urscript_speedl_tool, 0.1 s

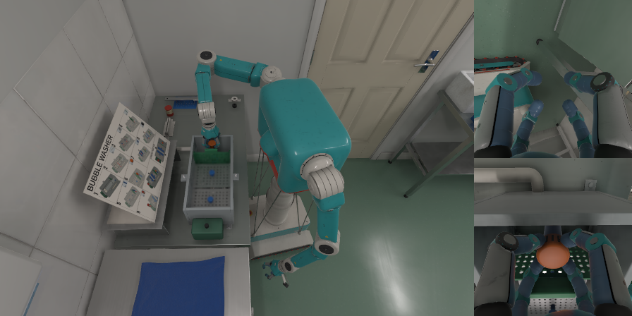R -133 929 770, 1 100 -1, 71 -1 -70, 30, tips 0 -21 122, 21 0 121, 0 23 122, -23 0 122. L 157 1469 303, -48 88 5, -39 -16 -91, 40, tips 0 27 123, 26 0 123, 0 -26 123, -26 0 123. Base. Camera 1883, -1 81 59, 100 1 0

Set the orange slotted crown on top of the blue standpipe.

speedl(in_tool([0.000, 0.001, -0.023, 0.00, 0.00, 0.00]), a=5) # right
rq_move(187) # right
set_thumb([0.000, -0.085, 0.032]) # right
set_index([0.124, -0.010, 0.043]) # right
set_middle([0.010, 0.133, 0.043]) # right
set_ring([-0.134, -0.010, 0.042]) # right
speedl(in_tool([0.000, 0.000, 0.000, 0.00, 0.00, 0.00]), a=5) # left
rq_move(175) # left
set_thumb([0.000, 0.000, 0.000]) # left
set_index([0.000, 0.000, 0.000]) # left
set_middle([0.000, 0.000, 0.000]) # left
set_ring([0.000, 0.000, 0.000]) # left
set_base([0.000, 0.000, 0.00])
